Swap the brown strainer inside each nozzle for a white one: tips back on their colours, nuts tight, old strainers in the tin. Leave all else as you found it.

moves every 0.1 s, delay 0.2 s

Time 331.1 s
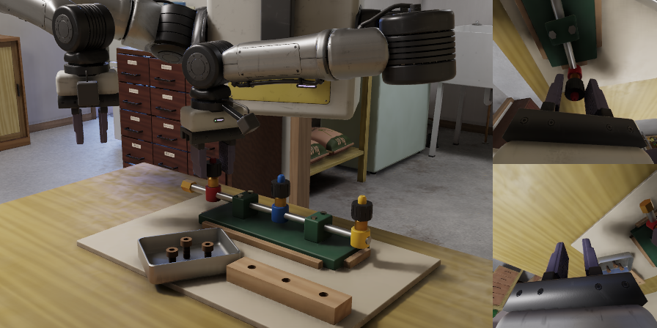C517 R436570508500600500598500522026e379506564 L486585510500600500410500456038e559528474

hold
hold
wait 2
L500500500500523500500
L500500500500546500500
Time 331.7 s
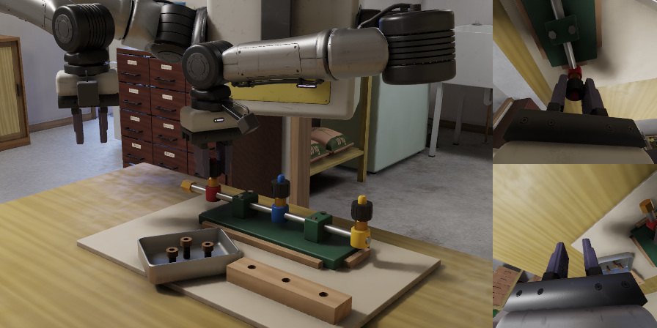C517 R436570508500600500598500522026e379506564 L486585510500600500410500456027e559528474

L500500500500555500500
L500500500500556500500
L500500500500557500500
L500500500500556500500
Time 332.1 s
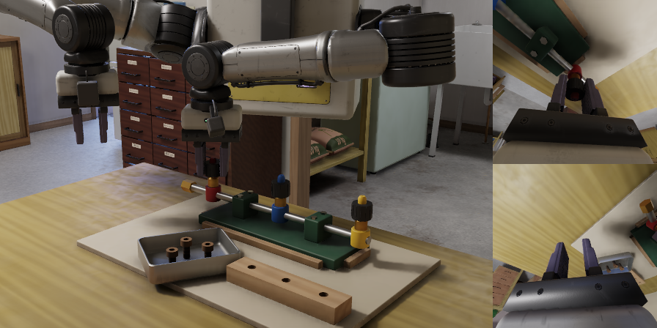C517 R436570508500600500598500522026e379506564 L486585510500600500402500519027e559528474

L500500500500556500500e500499500
L500500500500556500500
L500500500500556500500
L500500500500556500500
